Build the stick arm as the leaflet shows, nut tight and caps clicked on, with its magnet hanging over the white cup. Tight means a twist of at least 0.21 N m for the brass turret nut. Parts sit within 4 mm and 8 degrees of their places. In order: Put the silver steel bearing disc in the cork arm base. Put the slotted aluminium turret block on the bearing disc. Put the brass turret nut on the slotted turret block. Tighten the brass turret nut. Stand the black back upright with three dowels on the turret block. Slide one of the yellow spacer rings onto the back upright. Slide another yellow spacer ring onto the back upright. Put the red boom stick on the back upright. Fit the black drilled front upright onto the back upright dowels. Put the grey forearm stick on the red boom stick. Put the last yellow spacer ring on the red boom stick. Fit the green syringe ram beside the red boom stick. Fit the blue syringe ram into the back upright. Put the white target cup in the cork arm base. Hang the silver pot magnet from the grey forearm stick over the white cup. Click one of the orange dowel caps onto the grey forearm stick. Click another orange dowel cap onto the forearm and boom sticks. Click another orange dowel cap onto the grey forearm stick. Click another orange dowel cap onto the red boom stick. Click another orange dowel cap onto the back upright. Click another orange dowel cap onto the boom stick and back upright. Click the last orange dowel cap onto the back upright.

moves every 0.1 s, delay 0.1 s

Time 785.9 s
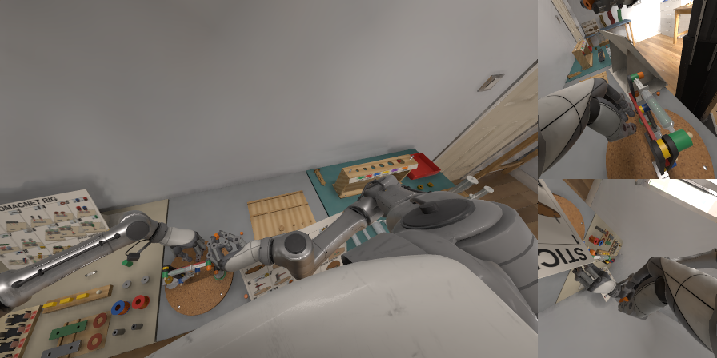C552 R458634295433520572430516431006t516538635i525559635m507561635r489547560e580623321 L427677297508595470403500476011t516463634i525436636m507436635r489435631e355595241 E476552

R480536464511512492500t497511497e455547454
R481540466509512491500t497511497e459540450
R481543469508512490500t497511497e462533449
R481543471508512490500t497512497e463527448
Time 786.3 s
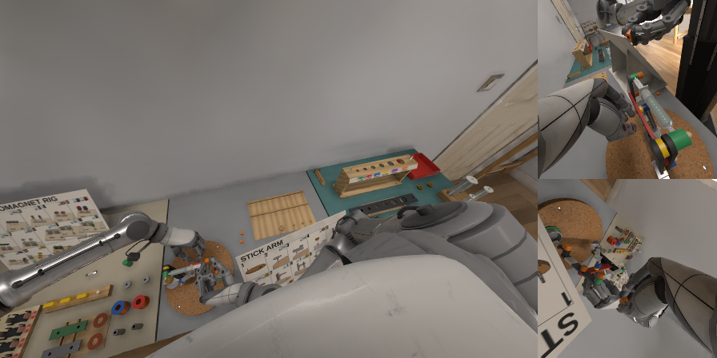C552 R451648283448515584423533446006t516538635i526559635m507561635r489547560e566638306 L427677297508595470403500476011t516463634i525436636m507436635r489435631e355595241 E476552

R480543472509512490500t497512497e464521448
R480545474509512490500t497512497e463516448
R480542481509512491500t497511496e463510455
R480538491510510493500t497511496
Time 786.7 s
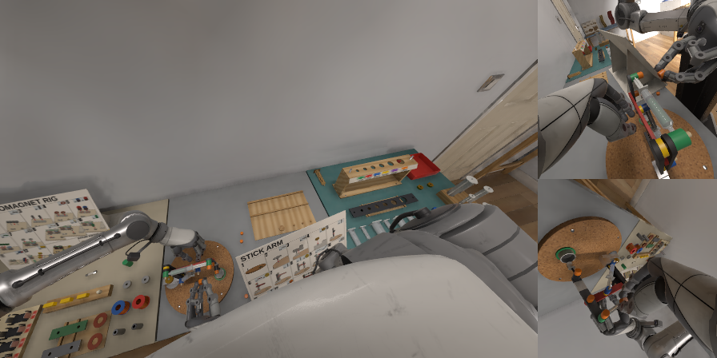C552 R442667272466508594420550467006t516538635i526559635m507561635r489547560e550648283 L427677297508595470403500476011t516463634i525436636m507436635r489435631e355595241 E476552

R483528503508507495500t497511496
R490513515504503497500t497511497
R496503517t497511497
Rt497511497
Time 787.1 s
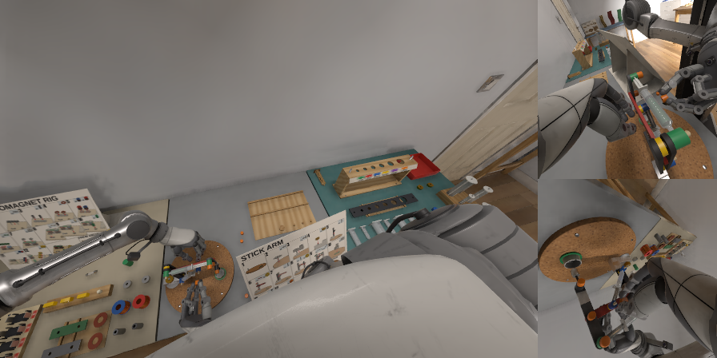C552 R436677276476499597421558480006t516538635i526559635m507561635r489547560e539649274 L427677297508595470403501476011t516463634i525436636m507436635r489435631e356595242 E476552

Rt497512497
Rt497512497
R501499499t497512497
Rt497512496
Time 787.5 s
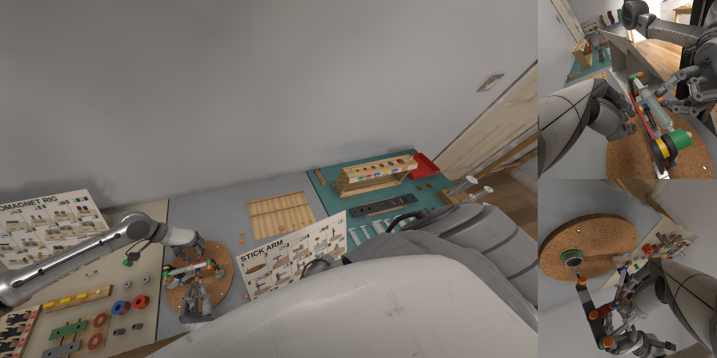C552 R436677277475500597421558479006t516538635i526559635m507561635r489547560e538648275 L427677297508595470403500476011t516463634i525436636m507436635r489435631e355595241 E476552

Rt497512496
Rt497512496
Rt497511496
R501501502500500501500t497511496 L502499498
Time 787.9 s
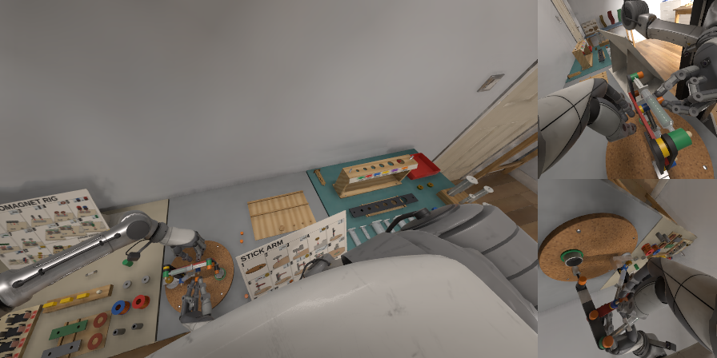C552 R436677277475500597421558479006t516538635i526559635m507561635r489547560e539648275 L427677297508595470403500475011t516463634i525436636m507436635r489435631e355595241 E476552

R500503507t497511496 L503499495
R500503509t497511497 L503499495
R501502505t497511497
Rt497511497
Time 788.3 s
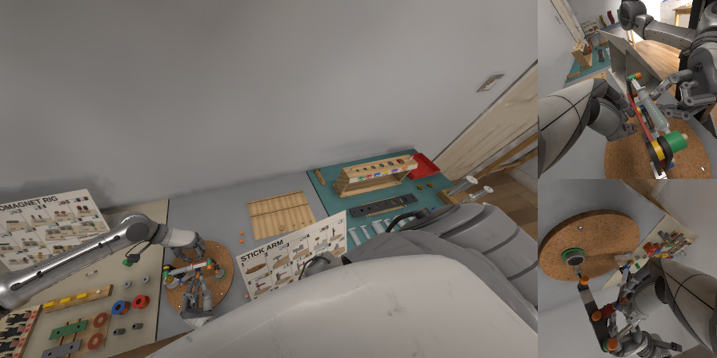C552 R436678279475500597421557479006t516538635i526559635m507561635r489547560e539648277 L428677296508595470403500475011t516463634i525436636m507436635r489435631e355595241 E476552

R500499500t497512497
Rt497512497
R500498500t497512497
Rt497512496
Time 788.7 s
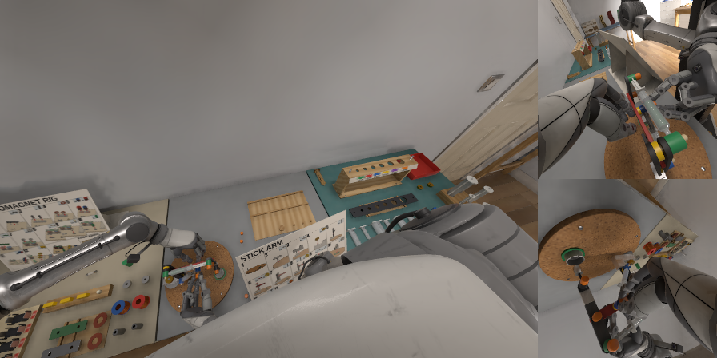C552 R435678280475500597421557479006t516538635i526559635m507561635r489547560e538648277 L428677296508595470403500475011t516463634i525436636m507436635r489435631e355595240 E476552

R502498501t497512496 Li500500499
R503499501t497512496
Rt497511496
R501500500t497511497
